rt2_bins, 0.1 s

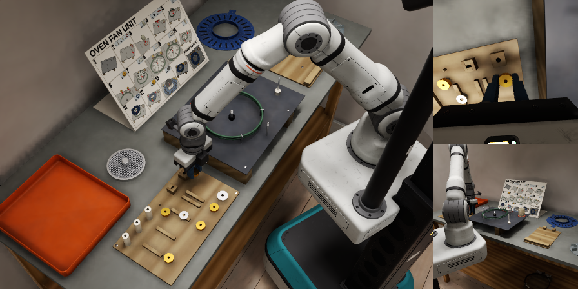R 291 480 53, 0 0 -100, 32 -95 0, 23. Base. Camera -402 826 1170, 52 -32 -79, -52 -85 0

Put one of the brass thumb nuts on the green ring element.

0 136 125 143 128 128 142 225 128 128 128
